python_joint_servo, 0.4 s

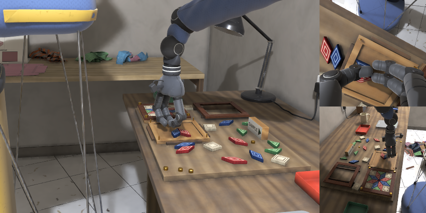R joints 72 13 -115 115 -71 -28 87, 441 45 58, 0 -1 -100, -25 97 -1, 0, tips 0 -12 159, 15 8 160, -15 8 160. Torso joints 880. Camera 3 -1044 497, 33 89 -30, 94 -34 3
arm.servo_j([1.258, 0.226, -2.011, 2.015, -1.241, -0.491, 1.525])
arm.gripper.move(0.000)
arm.move_thumb(0.000, -0.012, 0.159)
arm.move_index(0.015, 0.008, 0.160)
arm.move_middle(-0.015, 0.008, 0.160)
torso.move(0.880)

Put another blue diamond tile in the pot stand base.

arm.servo_j([1.296, 0.311, -2.026, 2.015, -1.192, -0.466, 1.197])
arm.gripper.move(0.028)
arm.move_thumb(0.000, -0.026, 0.159)
arm.move_index(0.015, 0.024, 0.160)
arm.move_middle(-0.015, 0.024, 0.160)
